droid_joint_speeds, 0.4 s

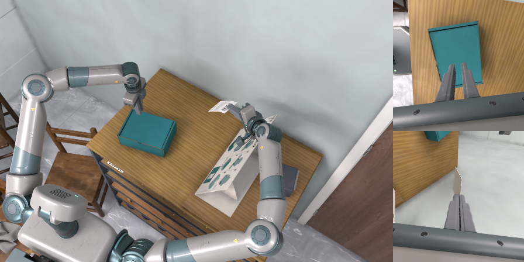R joints 137 59 -126 86 -32 46 39, 717 -324 394, 55 68 -49, 19 47 86, 0. L joints 125 16 -119 81 -55 79 -33, 660 82 230, 3 0 -100, 100 7 3, 14. Torso joints 645. Base. Camera -98 -521 1544, 49 21 -85, 39 -92 0

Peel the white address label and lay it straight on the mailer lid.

[-0.20, -0.10, 0.00, 0.38, -0.06, -0.57, 0.11, 1.00, 0.00, 0.00, 0.00, 0.00, 0.00, 0.00, 0.00, 0.89, 0.000, 0.000, 0.000, 0.000]
